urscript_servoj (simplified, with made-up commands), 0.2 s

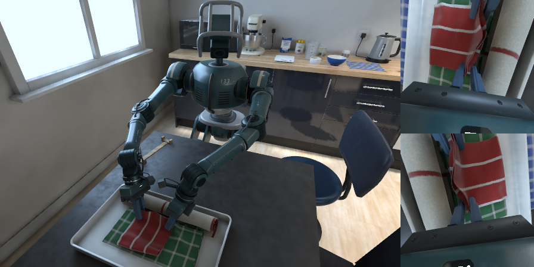R joints 76 8 -74 37 -102 62 -68, 695 -66 30, 33 30 -89, 94 1 35, 13. L joints 85 7 -101 37 -76 53 -66, 692 52 32, 33 -31 -89, -94 -1 -35, 17. Torso joints 276. Base. Camera 1099 323 705, -78 -31 -54, -37 93 0
right: servoj([1.3316, 0.1340, -1.2982, 0.6436, -1.7765, 1.0741, -1.1844])
right: rq_move(224)
left: servoj([1.4816, 0.1216, -1.7696, 0.6501, -1.3304, 0.9170, -1.1484])
left: rq_move(215)
set_torso([0.276])
set_base([0.000, 0.000, 0.0000])

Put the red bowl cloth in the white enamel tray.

right: servoj([1.3329, 0.1349, -1.2981, 0.6455, -1.7764, 1.0757, -1.1831])
right: rq_move(216)
left: servoj([1.4835, 0.1225, -1.7695, 0.6521, -1.3304, 0.9183, -1.1471])
left: rq_move(211)
